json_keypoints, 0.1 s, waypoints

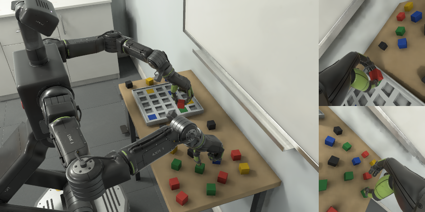R 455 -467 878, 0 0 -100, 100 7 0, 41, tips 15 19 124, 24 75 125, 6 75 125, -10 40 66, -22 39 60. L 549 -90 845, 0 0 -100, -85 52 -1, 25, tips 15 -27 124, 24 -66 125, 7 -67 125, -10 -41 57, -21 -41 52. Base. Camera 45 -1077 1669, 30 74 -61, 92 -40 -3
{"right": {"points": [454.5, -466.5, 998.4, 424.4, -468.8, 878.3, 484.8, -464.3, 878.4], "thumb": [15.1, 19.2, 124.1], "index": [23.9, 74.8, 125.0], "middle": [6.0, 74.8, 124.9], "ring": [-9.9, 40.2, 66.4], "little": [-21.5, 38.9, 60.0]}, "left": {"points": [548.6, -89.3, 965.2, 530.1, -78.2, 845.1, 568.0, -101.5, 845.4], "thumb": [14.9, -26.9, 124.5], "index": [24.0, -66.1, 125.5], "middle": [6.8, -66.7, 125.4], "ring": [-10.2, -40.8, 57.1], "little": [-21.3, -40.6, 51.9]}, "base": [0.0, 0.0, 0.000]}

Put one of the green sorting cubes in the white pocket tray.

{"right": {"points": [449.9, -498.5, 975.8, 419.7, -501.2, 855.8, 480.3, -495.6, 855.8], "thumb": [15.2, 18.6, 124.1], "index": [23.8, 75.1, 125.0], "middle": [6.0, 75.1, 124.9], "ring": [-9.9, 40.2, 66.5], "little": [-21.3, 38.9, 60.1]}, "left": {"points": [543.7, -28.2, 963.6, 529.9, -22.6, 843.6, 557.7, -32.6, 843.5], "thumb": [17.0, -47.9, 117.5], "index": [21.9, -54.5, 121.8], "middle": [6.1, -56.7, 121.6], "ring": [-10.1, -41.7, 56.3], "little": [-20.9, -40.7, 51.8]}, "base": [-0.3, -0.2, 0.000]}
